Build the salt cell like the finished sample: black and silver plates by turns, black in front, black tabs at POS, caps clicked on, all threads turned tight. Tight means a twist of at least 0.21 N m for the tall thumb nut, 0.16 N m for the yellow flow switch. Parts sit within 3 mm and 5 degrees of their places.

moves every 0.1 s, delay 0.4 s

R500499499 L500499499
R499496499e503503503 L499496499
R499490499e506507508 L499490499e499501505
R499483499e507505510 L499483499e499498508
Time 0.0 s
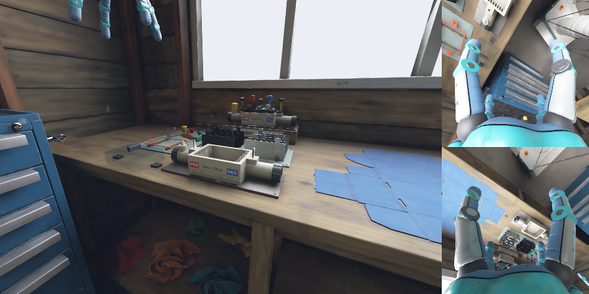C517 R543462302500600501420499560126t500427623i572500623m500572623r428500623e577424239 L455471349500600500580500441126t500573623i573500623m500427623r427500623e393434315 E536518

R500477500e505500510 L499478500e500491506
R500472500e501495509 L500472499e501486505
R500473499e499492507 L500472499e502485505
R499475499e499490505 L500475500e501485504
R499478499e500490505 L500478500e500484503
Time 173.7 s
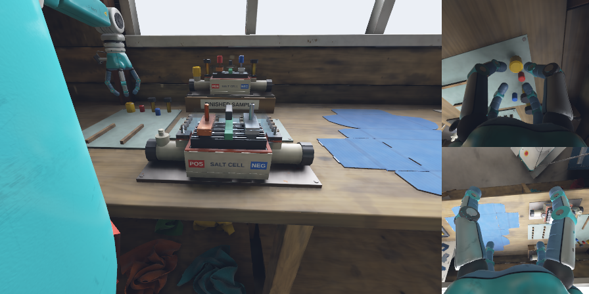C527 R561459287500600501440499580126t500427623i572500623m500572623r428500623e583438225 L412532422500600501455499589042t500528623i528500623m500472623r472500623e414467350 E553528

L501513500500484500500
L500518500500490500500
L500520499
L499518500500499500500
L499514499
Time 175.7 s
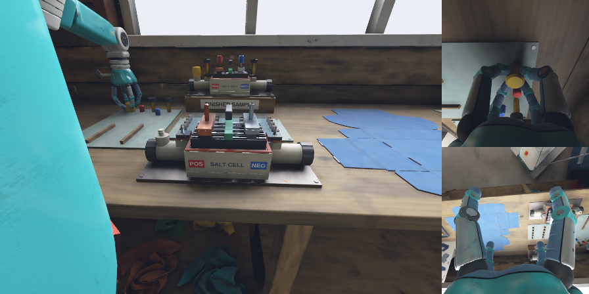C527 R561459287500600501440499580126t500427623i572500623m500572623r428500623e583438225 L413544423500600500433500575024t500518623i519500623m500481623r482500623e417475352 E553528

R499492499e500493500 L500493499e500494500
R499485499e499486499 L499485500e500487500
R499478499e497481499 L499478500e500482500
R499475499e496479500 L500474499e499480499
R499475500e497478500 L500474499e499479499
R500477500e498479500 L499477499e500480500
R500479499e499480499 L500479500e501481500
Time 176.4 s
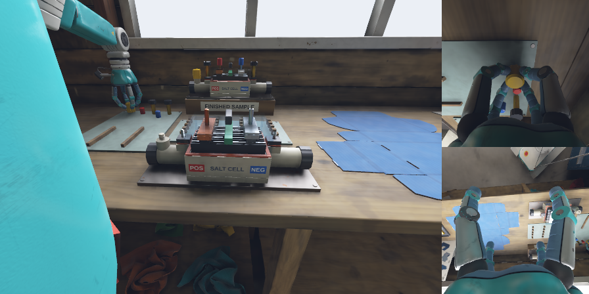C527 R561459287500600501440499580126t500427623i572500623m500572623r428500623e582438225 L413544423500600500433500575024t500518623i519500623m500481623r482500623e417475352 E553528

R500481499e500482499 L500481500e501483500
R500480499e500482499 L499481499e501482500
R499478500e499480500 L499478499e500480500
R499478500e499479500 L500478500e501480500
R500481499e501480499 L499481499e501482500
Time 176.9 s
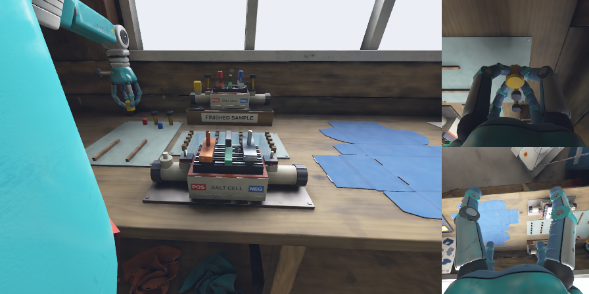C527 R561458287500600501440499580126t500427623i572500623m500572623r428500623e581437225 L413542423500600500433500575024t500518623i519500623m500481623r482500623e417475352 E553528

R500486499e503485499 L499486499e502485500
Re502492500 L500492500
R499498500 L500497500
hold
hold
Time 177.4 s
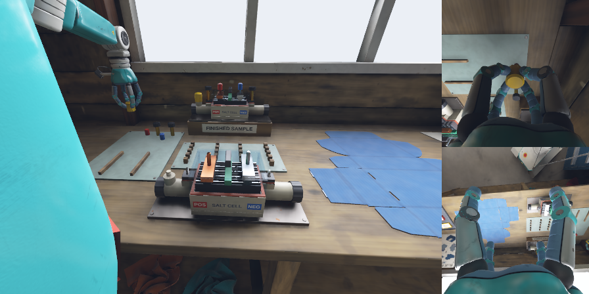C527 R561459288500600501440499580126t500427623i572500623m500572623r428500623e581438225 L413543423500600500433500575024t500518623i519500623m500481623r482500623e418476352 E553528

hold
L504498493
L509500485
L515500475500499500500
L520501467
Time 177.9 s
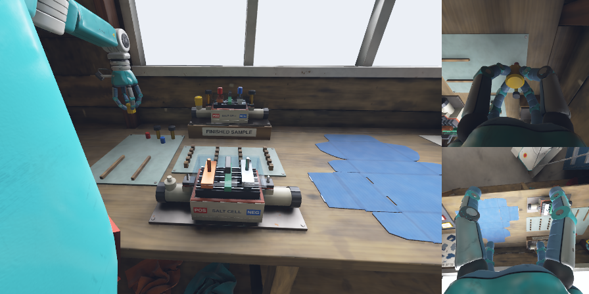C527 R562460288500600501440499580126t500427623i572500623m500572623r428500623e581439225 L413545423500600500433500575024t500518623i519500623m500481623r482500623e418477352 E553528

L524502461500499500500
L529503454500498500500
L533503448
L534503446499499499500
L533503446499499499500
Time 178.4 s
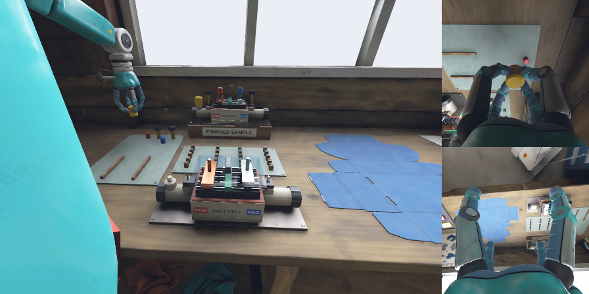C527 R561460288500600501440499580126t500427623i572500623m500572623r428500623e581439225 L420545413500600500433499574024t500518623i519500623m500481623r482500623e408465347 E553528

L534503447499498500500
L534503448
L533503448499499500500
L533503448500498500500
L533503448
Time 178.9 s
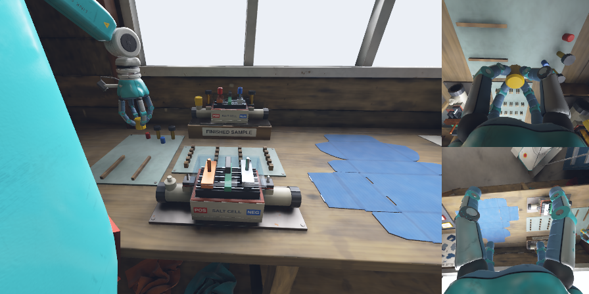C527 R562460288500600501440499580126t500427623i572500623m500572623r428500623e581439225 L439548383500600501431499572024t500518623i519500623m500481623r482500623e405446339 E553528

L533503449500498499500
L532502451
L529502456
L524502464499499500500
L517501473
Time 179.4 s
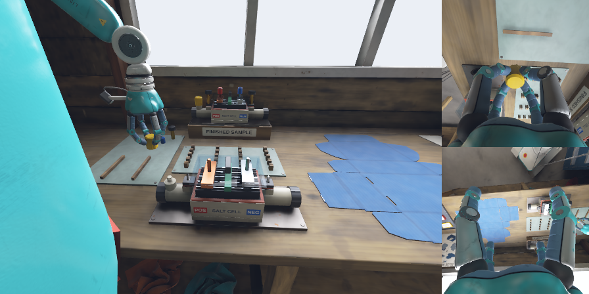C527 R562460288500600501440499580126t500427623i572500623m500572623r428500623e581439225 L457550355499600501429499570024t500518623i519500623m500481623r482500623e406449341 E553528

L510500483500499500500
L505499490
L502499495m501522488r521500489
hold
hold
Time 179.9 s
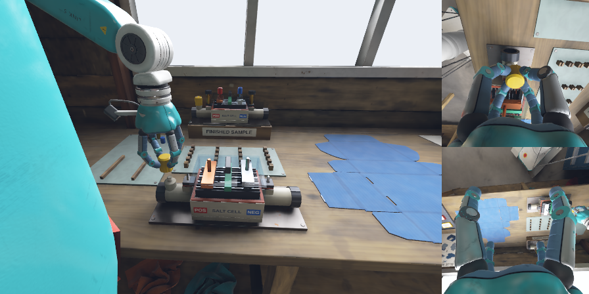C527 R562460288500600501440499580126t500427623i572500623m500572623r428500623e581439225 L470552336500600500428500569024t500518623i519500623m500481623r482500623e407462345 E553528

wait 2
L499501500
L499503499
L499505499501500500500
L499505500
L500505500
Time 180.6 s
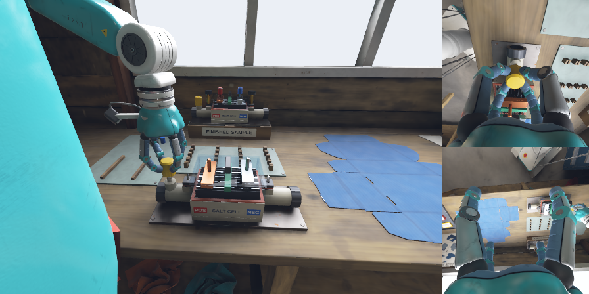C527 R562460288500600501440499580126t500427623i572500623m500572623r428500623e581439225 L471552334500600500427500569024t500518623i519500622m500481623r482500623e408465346 E553528

L500504499
L499503499
L499503500
hold
hold
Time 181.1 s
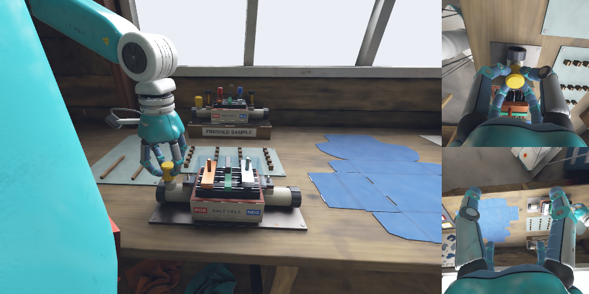C527 R562460288500600501440499580126t500427623i572500623m500572623r428500623e581439225 L471555334500600501427499569024t500518623i519500622m500481623r482500623e408468347 E553528

L499499499500514500500
L499499499500530500500
L499499499500543500500
L499499499500552501500
L499499499500556501500e504496502
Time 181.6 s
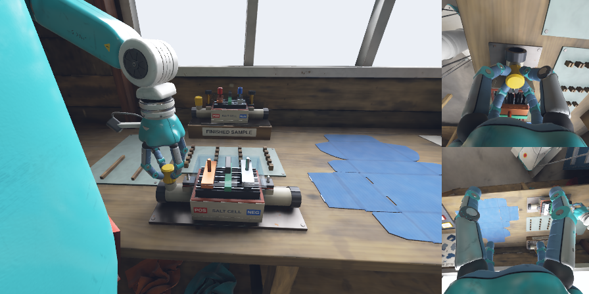C527 R562460288500600501440499580126t500427623i572500623m500572623r428500623e581439225 L471556334500600501427499568024t500518623i519500622m500481623r482500623e408469347 E553528

L499499499500557500500
L499499499500557500500
L499499499500556501500
L499499499500556501500
L499499499500557500500i479500489m501522488
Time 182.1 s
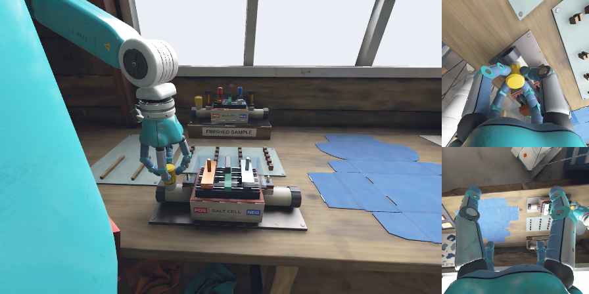C527 R562460288500600501440499580126t500427623i572500623m500572623r428500623e581439225 L471556334500600501500499600024t500518623i519500622m500481623r482500623e409468347 E553528

L499499499500557500500m501522488
L499499500500558501500m501522488
L499499500500557501500m501522488
L499499500500557500500m501522488
L499499500500557500500m501522488
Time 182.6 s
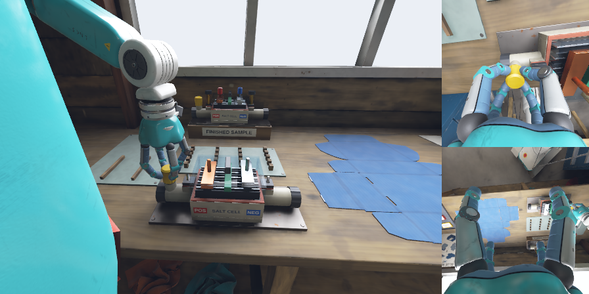C527 R562460288500600501440499580126t500427623i572500623m500572623r428500623e581439225 L471557334500600501587499549024t500518623i519500622m500481623r482500623e409467347 E553528

L499499500500557500500m501522488
L499499500500557500500m501522488
L500499500500557500500m501522488
L500499500500557501500m501522488
L500499500500557501500m501522488
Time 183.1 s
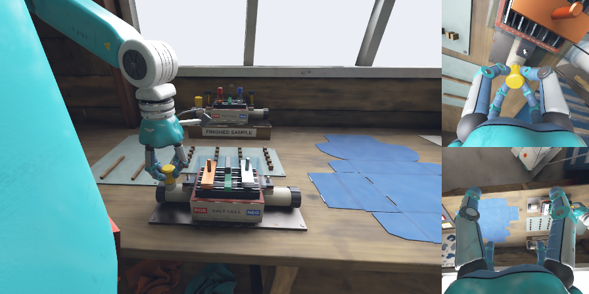C527 R562460288500600501440499580126t500427623i572500623m500572623r428500623e581439225 L471557334500600501585500447024t500518623i519500622m500481623r482500623e410467347 E553528

L500499500500557500500m501522488e503496501
L500499500500557500500m501522488
L500499500500556500500m501522488
L500499499500557500500m501522488
L500499499500557500500m501522488
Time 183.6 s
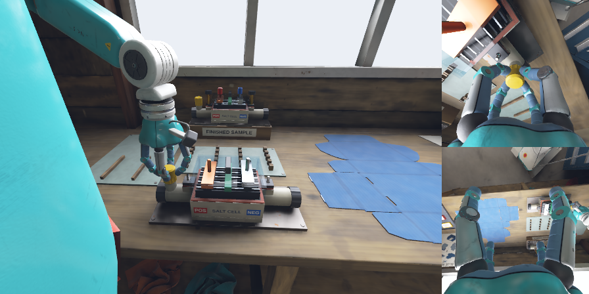C527 R562460288500600501440499580126t500427623i572500623m500572623r428500623e581439225 L471557334500600501483501401024t500518623i519500622m500481623r482500623e411465348 E553528

L500499499500556501500t500488494i484500492m501517491r516500492
L500499499500548501500t500496498i494500498m500506498r506500498
L500499499499537500500t500501500i501500500m500499500r499500500
L500499499499520500500t500502500i502500500m500498500r498500500
L500500499500507500500t500503500i503500500m500497500r497500500
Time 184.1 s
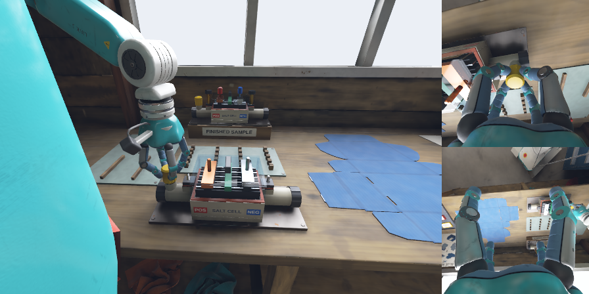C527 R562460288500600501440499580126t500427623i572500623m500572623r428500623e581439225 L471556334500600501406501466024t500518623i519500622m500481623r482500623e411464348 E553528

Lt500504500i504500500m500496500r497500500
L499499500t500506500i505500500m500495500r494500500
Li504500500m500496500
Li503500500m500497500
L499499499500498500500
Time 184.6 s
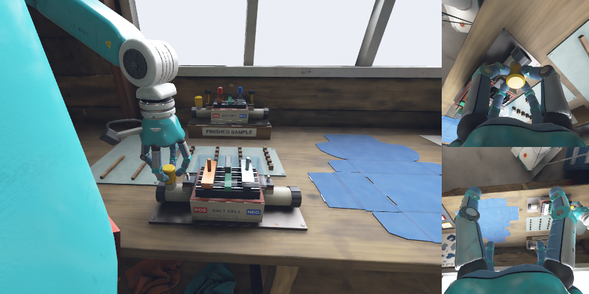C527 R562460288500600501440499580126t500427623i572500623m500572623r428500623e581439225 L471557334500600500401500511029t500521623i521500623m500479623r479500623e411465348 E553528

L499499499500485500500
L500499500500470500500
L500499500500456500500
L500498500501447500500
L499498500501442500500
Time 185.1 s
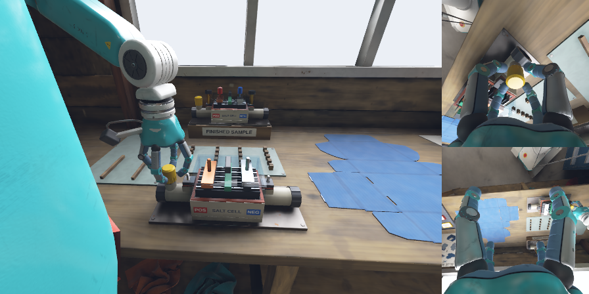C527 R562460288500600501440499580126t500427623i572500623m500572623r428500623e581439225 L471557334500600500400500510040t500527623i526500623m500474623r473500623e411464348 E553528

L499499499500440499500
L499499499500441499500
L500499500500441500500e501499501
L500499500500441500500
L500499500501441500500
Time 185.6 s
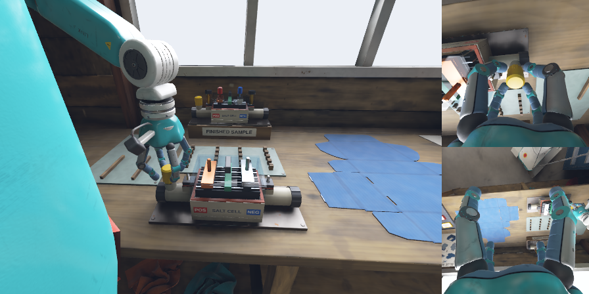C527 R562460288500600501440499580126t500427623i572500623m500572623r428500623e581439225 L471557334500600501426500433041t500527623i527500623m500473623r473500623e411465348 E553528

L499499499500441500500
L499498499500441499500
L500498500501440499500
L500499500501441500500
L500499499500441500500
